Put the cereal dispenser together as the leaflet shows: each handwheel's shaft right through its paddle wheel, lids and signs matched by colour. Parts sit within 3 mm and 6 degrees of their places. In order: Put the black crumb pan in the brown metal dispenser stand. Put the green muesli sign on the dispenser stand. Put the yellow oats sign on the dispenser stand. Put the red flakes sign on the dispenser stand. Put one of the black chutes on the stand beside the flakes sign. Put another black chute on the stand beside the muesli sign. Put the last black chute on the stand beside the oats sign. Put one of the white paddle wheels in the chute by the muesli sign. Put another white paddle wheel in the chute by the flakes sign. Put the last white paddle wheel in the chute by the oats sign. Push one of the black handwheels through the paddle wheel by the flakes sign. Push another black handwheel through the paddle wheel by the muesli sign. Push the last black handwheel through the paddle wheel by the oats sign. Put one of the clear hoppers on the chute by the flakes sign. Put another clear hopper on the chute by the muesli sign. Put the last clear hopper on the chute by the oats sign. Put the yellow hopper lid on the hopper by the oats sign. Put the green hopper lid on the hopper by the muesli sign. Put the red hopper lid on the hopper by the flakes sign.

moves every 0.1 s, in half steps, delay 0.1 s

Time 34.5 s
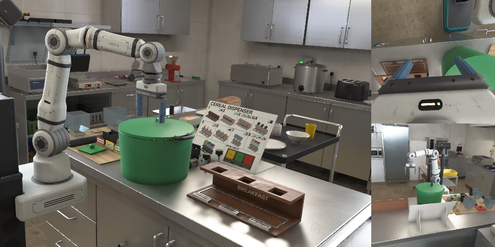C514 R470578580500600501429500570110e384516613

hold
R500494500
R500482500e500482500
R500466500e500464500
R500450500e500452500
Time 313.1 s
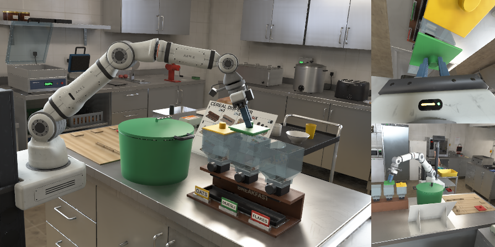C514 R561580576540591491525499597025e445526592

R502510502
hold
R500502500
hold
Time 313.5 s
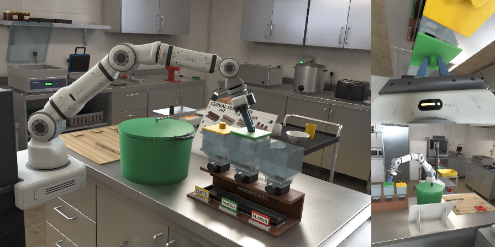C514 R561582576540591489526500597025e446526592

hold
hold
R500504500
R500506500
R500510500
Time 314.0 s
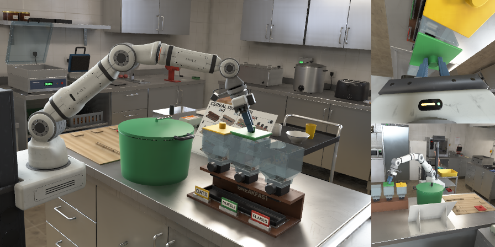C514 R561582576540591489526500597025e446526592

R500512500
R500516500
R500516500
R498510500
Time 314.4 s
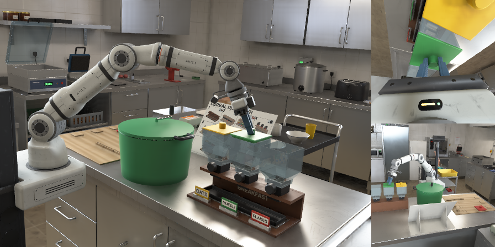C514 R561585576540591489526500597025e446527592

hold
hold
hold
hold
R500500500500500500514
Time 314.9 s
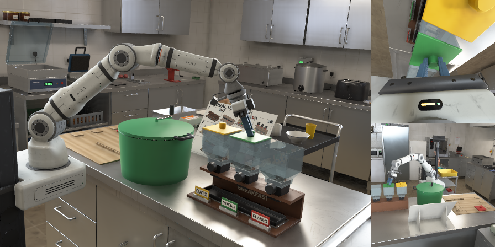C514 R561586576540591489526500597025e446526592

R500500500500500500511
hold
R500500500
hold
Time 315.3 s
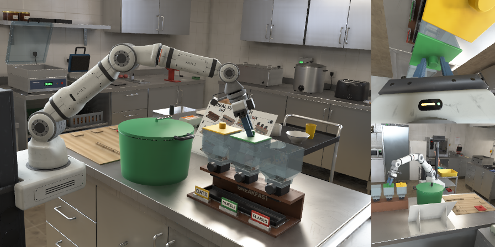C514 R561586576540591489526500597036e446526592

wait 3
R492482503
R483464508
R472454520502498500500
R463462539504496500500
R452472572506492499500
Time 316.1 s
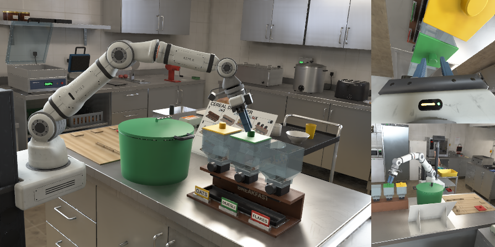C514 R558581578540591490526499597036e443523593

R438480602506488499506
R428486625506484499500
R425494631506482497500
R425500633506482497500
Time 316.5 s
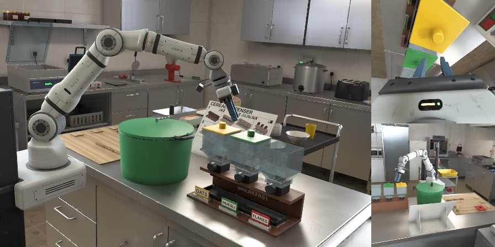C514 R545576599542591497517495598042e427510602

R425502633504482498500
R425502633504482500500
R425502633504482498500
R425504633506482497500
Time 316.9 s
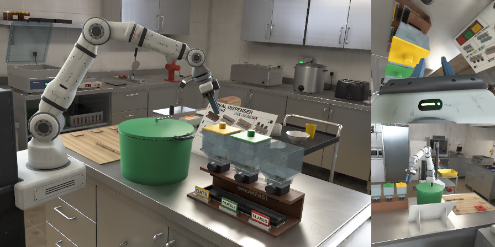C514 R532577622543590504506493600042e417504607

R425504633504482498500
R425508633504482498500
R425512631504480496500
R423518629504480496500
